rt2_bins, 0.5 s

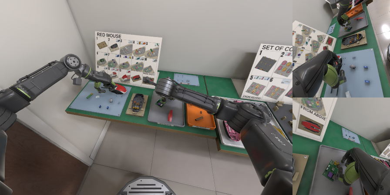R 535 -113 16, 4 4 -100, 81 -58 1, 6, tips 17 32 107, 18 63 108, 7 43 74, -10 40 66, -21 39 60. L 561 215 59, 1 0 -100, -33 94 -1, 7, tips 17 -31 107, 18 -63 108, 6 -43 74, -10 -40 66, -21 -39 59. Base. Head 0 48. Camera 102 1 521, 67 0 -74, 0 -100 0

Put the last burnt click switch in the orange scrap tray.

0 130 127 123 130 126 130 238 128 128 128 128 128 128 128 128 128 128 128 128 128 128 128 128 128 128 128 128 128 236 128 128 128 128 128 128 128 128 128 128 128 128 128 128 128 128 128 128 128 128
